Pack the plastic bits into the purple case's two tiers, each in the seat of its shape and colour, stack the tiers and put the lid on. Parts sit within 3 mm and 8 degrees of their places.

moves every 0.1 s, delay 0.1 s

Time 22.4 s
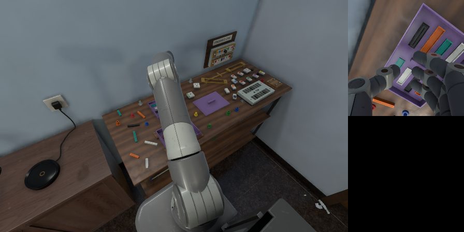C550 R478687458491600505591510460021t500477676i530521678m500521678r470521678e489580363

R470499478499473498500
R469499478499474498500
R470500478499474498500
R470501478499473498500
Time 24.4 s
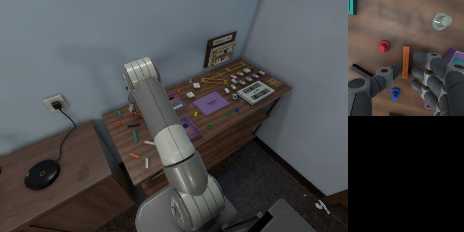C550 R442700431500600499571500570021t500477676i530521678m500521678r470521678e473576355

R500515500
R500510499
R500507500
hold
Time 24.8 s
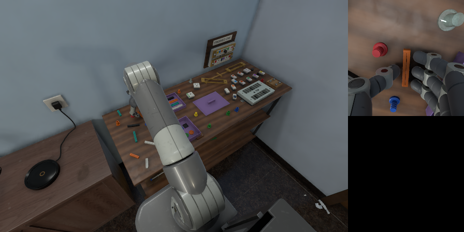C550 R442705431500600500571500570021t500477676i530521678m500521678r470521678e472579356

R500502500
Rt500504500i500496500m500496500r500496500
Ri500495500r500495500
Rm500496500r500495500
Rt500504500i500495500m500495500r500495500
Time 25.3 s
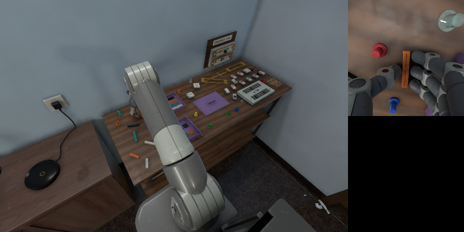C550 R442705431500600500571500570015t500479676i530517678m500517678r470517678e472579356

Rt500504500i500495500r500495500
Rt500504500i500495500m500495500r500495500
R501502500t500499500i500498500m500495500r500498500
Rt500501500m500499500
Rt500505498i500498499m500499499r500497499
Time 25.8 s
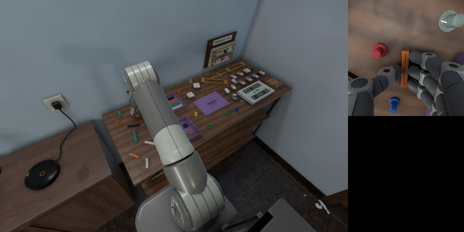C550 R442705431500600500571500570010t500480676i530513678m500513679r470514679e473579356

Rt500509496i500496498m500498498r500496498
Rt500511496i500495498m500496498r500495498
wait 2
R501499500
R501496500
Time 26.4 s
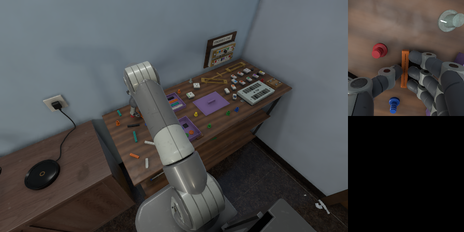C550 R442705431500600500571500570009t500481675i530513678m500513678r470513678e473579356

R501489500500498500500
R502482501501494500500
R509477506501489500500
R518476510500483499500
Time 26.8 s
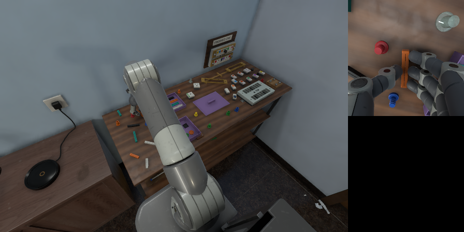C550 R443699431500600501566500575009t500481675i530513678m500513678r470513678e475575355

R527479516500479499500
R533484520500477500500
R537490522501476500500
R539494523501476500500
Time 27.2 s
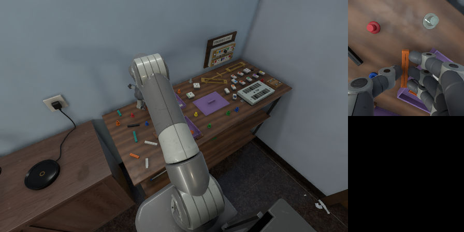C550 R455691439500600501539499592009t500481675i530513678m500513678r470513678e485572358

R539497523500476499500
R539499523501476499500
R539500522501476500500
R539500522501476500500
